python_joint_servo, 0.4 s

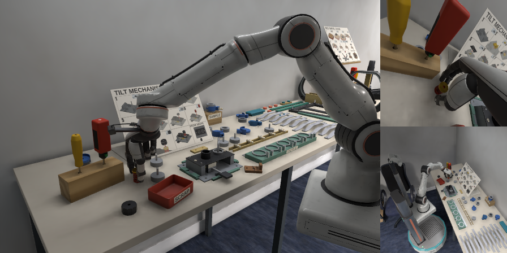R joints -30 35 88 -61 59 78, 700 241 36, 0 0 -100, 81 -58 0, 47, tips 21 32 177, 33 100 178, 9 101 178, -14 57 93, -30 55 85. Torso joints 428. Base. Camera 134 880 476, 47 -83 -31, -87 -49 1
arm.servo_j([-0.525, 0.605, 1.537, -1.069, 1.027, 1.360])
arm.gripper.move(0.047)
arm.move_thumb(0.021, 0.032, 0.177)
arm.move_index(0.033, 0.100, 0.178)
arm.move_middle(0.009, 0.101, 0.178)
arm.move_ring(-0.014, 0.057, 0.093)
arm.move_little(-0.030, 0.055, 0.085)
torso.move(0.428)
base.move(0.000, 0.000, 0.000)

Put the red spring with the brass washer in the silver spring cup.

arm.servo_j([-0.525, 0.605, 1.539, -1.070, 1.025, 1.363])
arm.gripper.move(0.039)
arm.move_thumb(0.021, 0.038, 0.177)
arm.move_index(0.033, 0.097, 0.178)
arm.move_middle(0.009, 0.096, 0.178)
arm.move_ring(-0.014, 0.058, 0.093)
arm.move_little(-0.030, 0.056, 0.084)
